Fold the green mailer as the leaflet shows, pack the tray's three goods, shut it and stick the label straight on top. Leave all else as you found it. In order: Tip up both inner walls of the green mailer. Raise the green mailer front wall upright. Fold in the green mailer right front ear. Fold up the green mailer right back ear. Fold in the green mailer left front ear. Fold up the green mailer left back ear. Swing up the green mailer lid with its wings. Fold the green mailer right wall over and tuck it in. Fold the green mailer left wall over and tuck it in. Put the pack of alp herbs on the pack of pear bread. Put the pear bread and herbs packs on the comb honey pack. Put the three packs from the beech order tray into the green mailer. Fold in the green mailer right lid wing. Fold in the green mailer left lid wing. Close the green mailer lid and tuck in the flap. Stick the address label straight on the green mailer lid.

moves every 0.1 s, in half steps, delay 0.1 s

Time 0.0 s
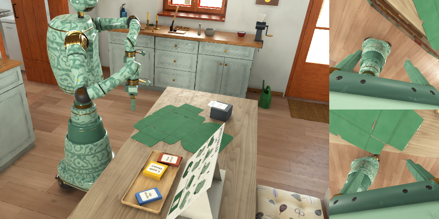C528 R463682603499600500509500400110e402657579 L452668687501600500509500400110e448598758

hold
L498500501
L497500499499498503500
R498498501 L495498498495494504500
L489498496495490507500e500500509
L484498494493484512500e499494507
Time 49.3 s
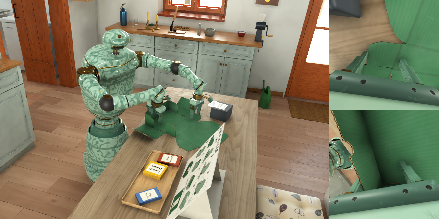C528 R493719628489596525577524441077e432673587 L559719645496600495440494421082e529663711

L493468484
L489464478
L485464472
L480468468
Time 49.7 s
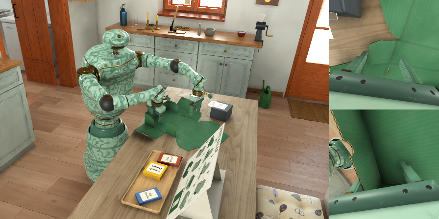C528 R493719628489596525577524441077e432673587 L558711643496600495440494420083e528659710

L482476471497500503500
L500490494487500510500
L521506522478500517500
L533534537471500523500
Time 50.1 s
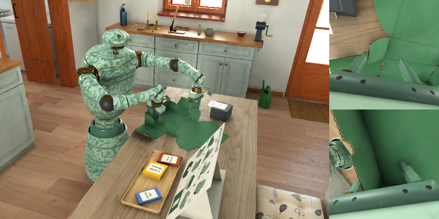C528 R493719628489596526577524441077e432673587 L556706641492599490440488421080e527656709

L531554536468500526500
L517552518471500523500
L504536500478500517500
L493518484
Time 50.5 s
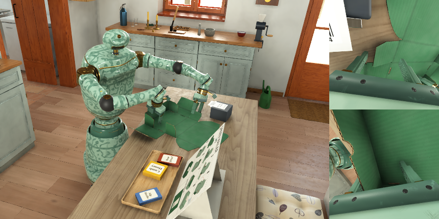C528 R493719628489596525577524441077e432673587 L560715647477593470444462426080e534666722

L487504478497498503500
L479496466498500504500
L476484462497500503500
L475462460
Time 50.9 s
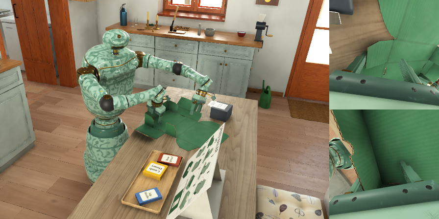C528 R493719628489596525577524441077e432673587 L557714642474591467445458428081e533668722

L469452453499500502500
L465460447e487470462
L464478445
L466502445
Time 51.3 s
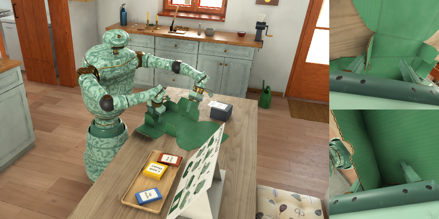C528 R493719628489596525577524441077e432673587 L550705633474590466445457428081e531663716

L465520447
L471536454
L478542463
L487540478
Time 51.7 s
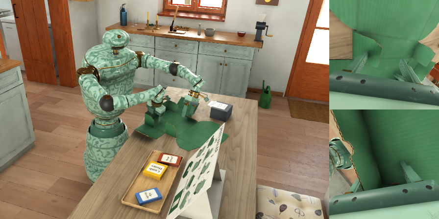C528 R493719628489596525577524441077e432673587 L543710623474590466445457428081e527663707

L494534487
L500522494
hold
hold
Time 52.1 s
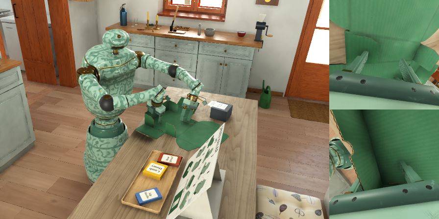C528 R493719628489596525577524441078e432673587 L541714621475591466445458428080e525666705

hold
L509486506503500497500
L518462518510500491500
L534446538515500480500
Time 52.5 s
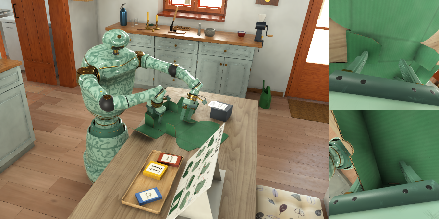C528 R493719628489596525577524441077e432673587 L542711622477592469444461427080e525665705

L543446550519500469500
L538452544518504466500e511444526
L529464529515512469500
L522480515513540473500
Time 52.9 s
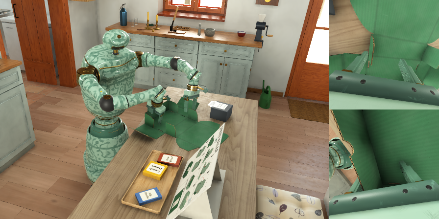C528 R493719628489596525577524441077e432673587 L549700631497598480437483424080e528655710

L519494508513570477500
L516504502513584484500
L517508500514588486500
L515510500514590486500
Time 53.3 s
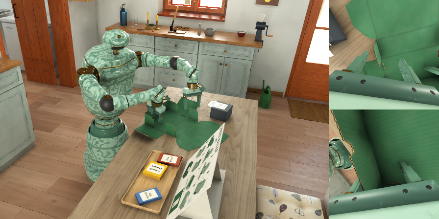C528 R493719628489596525577524441077e432673587 L552698634505599488407501464080e527653709

L515514500512588486500
L513530499511572489500
L512550498510552496500
L507562499508528501500
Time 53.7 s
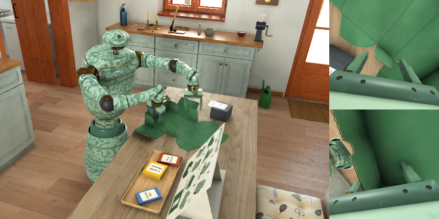C528 R493719628489596525577524441077e432673587 L554702634509599493403510522080e526657705

L504562500505508504500
L503542499503500503500
L502518496
hold
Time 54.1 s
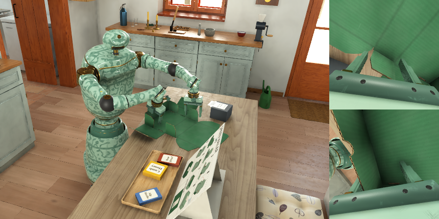C528 R493719628489596525577524441077e432673587 L554712634507600495405508529080e524663703

hold
L498502504
L494500509
L492492510501500503500e510488517
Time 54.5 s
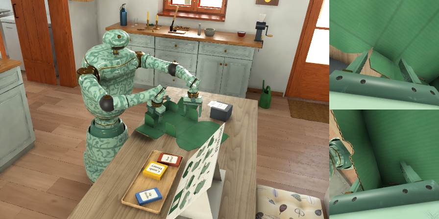C528 R493719628489596525577524441077e432673587 L554712635507600495405508529080e525663704

L490484509503500503500
L485476511502500505500
L479470515504502506500
L472468526506510507500
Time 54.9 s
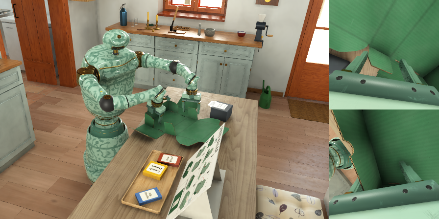C528 R493719628489596526577524441077e432673587 L551707637505600496405506529082e527660707

L464470535508520507500
L461476543509528510500
L460486546508536512500
L460498544505536509500
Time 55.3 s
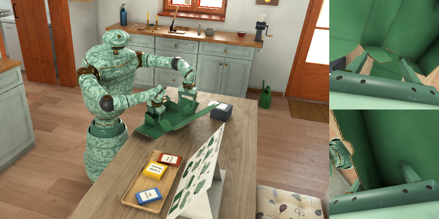C528 R493719628489596526577524441077e432673587 L543700645500600500411500545082e530656714

L464508541502530505500
L467516534503518503500
L471520525503508503500
L479522515
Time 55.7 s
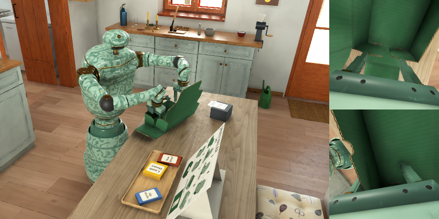C528 R493719628489596525577524441077e432673587 L535700654500600501420499560081e534656723

L485524509
L494526504
L500528500
L505526498
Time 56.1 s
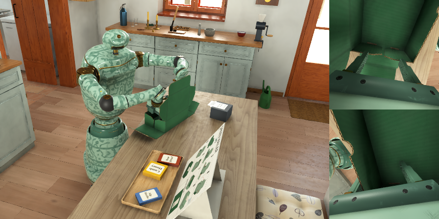C528 R493719628489596525577524441078e432673587 L532702656500600501420500561079e535658726

L505526498
hold
hold
R500520500
R502506501
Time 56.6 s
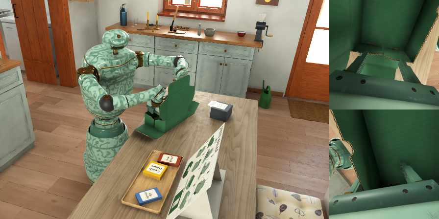C528 R493719628489596525577524441078e432673587 L532702656500600501420499561079e535658727

R502480501502500501500
R501446498495500491500
R499408491486502481500
R496392479481510477500
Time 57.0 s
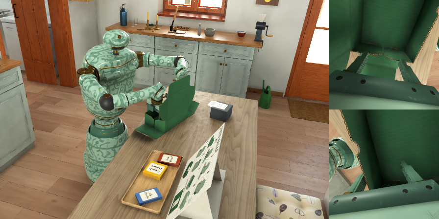C528 R492714628491597524578521441080e431669586 L532702656500600500421500561078e535658727

R481410447487532484500
R464442414497556492500
R450476394504574500500
R446498389511586505500e397498462
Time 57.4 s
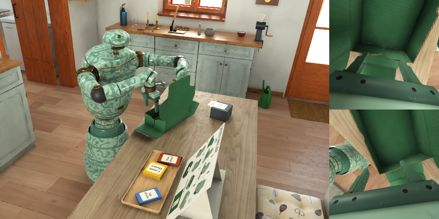C528 R488695618508599514564506423080e420656579 L532702656500600500421500561079e535658727

R448514399516590502500
R455522408515590500500
R458526416516588498500
R460528419517588496500
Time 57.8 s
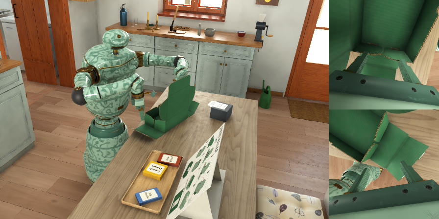C528 R476696596517597515504515401080e398656573 L532702656500600500421500561079e535658727

R464526429515578495500
R472520441510564496500
R486512464505538498500
R498506488
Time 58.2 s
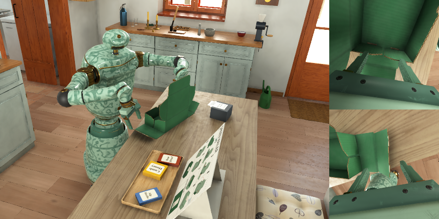C528 R468701581529595512450526417080e381659572 L532702656500600500421500561079e535657727

R503504497
hold
R502506496502500501460
R496524483506498496460
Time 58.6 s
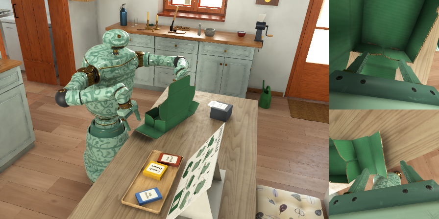C528 R467701580530595511446526420080e380659572 L532702656500600500421500561079e535657727

R489544468512496492460
R489562469515496489460
R493570480515498489460
R500570494515498489500
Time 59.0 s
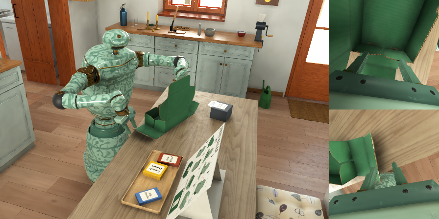C528 R465709575534592519449535421036e375664573 L532702656500600500421500561079e535657727

R510558506515496489500
R524538525513496488500
R537520541513498488500
R546504547515498491500
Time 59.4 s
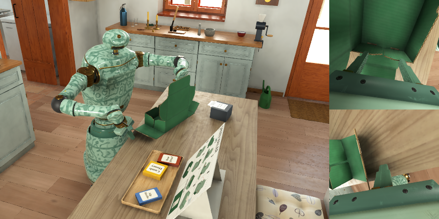C528 R467721577541586529454548425000e373669573 L532702656500600500421500561078e535657727

R550494548515496491500
R549476544509498493500
R545458542506500496500
R544444540500500500500
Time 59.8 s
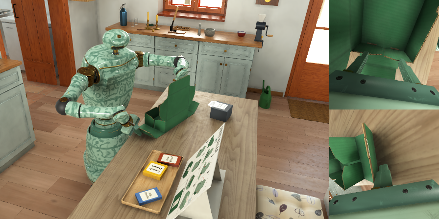C528 R476719587546580538459557429000e379672573 L532702656500600500421500561078e535657727

R547434543494500504500e548466494
R549434550488502508500
R550436557484504513500
R548444556481506516500
